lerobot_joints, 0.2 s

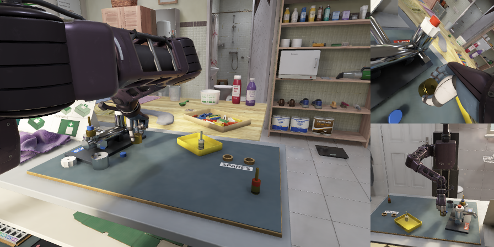R joints 90 17 -112 85 52 -57 82, 591 3 862, 0 0 -100, 100 7 0, 34, tips 13 16 104, 20 62 105, 5 63 105, -8 34 51, -17 33 46. Torso joints 636. Base. Camera -114 -383 1155, 92 26 -30, 27 -96 -1
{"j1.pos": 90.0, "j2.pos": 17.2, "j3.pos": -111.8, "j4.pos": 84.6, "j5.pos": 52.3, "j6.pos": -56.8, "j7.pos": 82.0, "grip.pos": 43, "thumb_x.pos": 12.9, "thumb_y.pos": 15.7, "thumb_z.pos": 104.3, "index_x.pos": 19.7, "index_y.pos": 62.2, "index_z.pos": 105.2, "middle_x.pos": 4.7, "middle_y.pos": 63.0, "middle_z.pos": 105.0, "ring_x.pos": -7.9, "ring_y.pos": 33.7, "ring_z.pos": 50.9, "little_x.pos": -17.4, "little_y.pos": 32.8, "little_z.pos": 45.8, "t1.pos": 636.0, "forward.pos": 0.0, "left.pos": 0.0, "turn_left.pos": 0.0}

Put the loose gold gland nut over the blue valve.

{"j1.pos": 93.9, "j2.pos": 18.5, "j3.pos": -111.6, "j4.pos": 87.8, "j5.pos": 57.0, "j6.pos": -52.9, "j7.pos": 73.1, "grip.pos": 24, "thumb_x.pos": 14.0, "thumb_y.pos": 34.4, "thumb_z.pos": 100.3, "index_x.pos": 18.8, "index_y.pos": 52.6, "index_z.pos": 103.3, "middle_x.pos": 4.5, "middle_y.pos": 54.3, "middle_z.pos": 102.2, "ring_x.pos": -8.0, "ring_y.pos": 33.7, "ring_z.pos": 48.9, "little_x.pos": -17.4, "little_y.pos": 32.8, "little_z.pos": 43.8, "t1.pos": 635.8, "forward.pos": -0.2, "left.pos": 0.0, "turn_left.pos": 0.0}
